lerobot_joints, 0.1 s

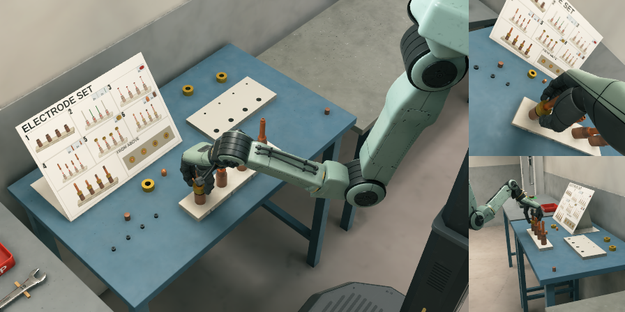R joints -38 6 111 -27 -91 42, 520 240 89, 0 0 -100, 98 -20 0, 29, tips 14 30 148, 32 79 150, 9 77 149, -14 52 67. Torso joints 734. Base. Camera -243 1038 1402, 42 -53 -74, -78 -63 0
{"j1.pos": -38.0, "j2.pos": 5.8, "j3.pos": 111.2, "j4.pos": -27.3, "j5.pos": -90.7, "j6.pos": 42.4, "grip.pos": 26, "thumb_x.pos": 14.0, "thumb_y.pos": 29.5, "thumb_z.pos": 148.4, "index_x.pos": 32.2, "index_y.pos": 78.7, "index_z.pos": 150.0, "middle_x.pos": 8.5, "middle_y.pos": 77.3, "middle_z.pos": 149.2, "ring_x.pos": -13.5, "ring_y.pos": 51.6, "ring_z.pos": 66.9, "t1.pos": 734.1, "forward.pos": 0.0, "left.pos": 0.0, "turn_left.pos": 0.0}

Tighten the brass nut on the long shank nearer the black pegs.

{"j1.pos": -38.1, "j2.pos": 5.9, "j3.pos": 111.0, "j4.pos": -27.2, "j5.pos": -90.8, "j6.pos": 42.4, "grip.pos": 31, "thumb_x.pos": 16.5, "thumb_y.pos": 26.0, "thumb_z.pos": 148.5, "index_x.pos": 32.2, "index_y.pos": 83.3, "index_z.pos": 150.0, "middle_x.pos": 8.5, "middle_y.pos": 82.8, "middle_z.pos": 149.2, "ring_x.pos": -13.5, "ring_y.pos": 51.2, "ring_z.pos": 68.9, "t1.pos": 734.1, "forward.pos": 0.0, "left.pos": 0.0, "turn_left.pos": 0.0}
